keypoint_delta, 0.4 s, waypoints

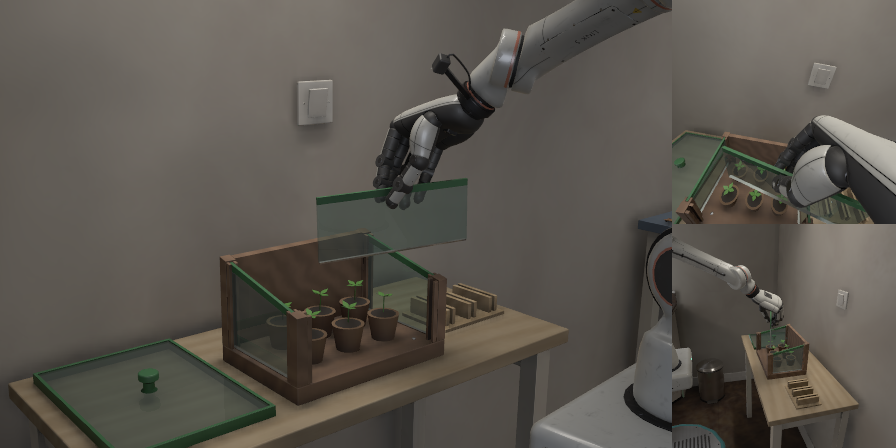R 90 279 1317, -39 91 -16, -46 -4 89, 1, tips 22 55 176, 30 77 178, 6 77 178, -18 75 173, -39 74 155. Base. Camera 575, 0 24 97, 100 0 0

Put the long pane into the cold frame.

R458537449512499482509500470t501514495i499490496m501497498r501498499l500500500 B500500500
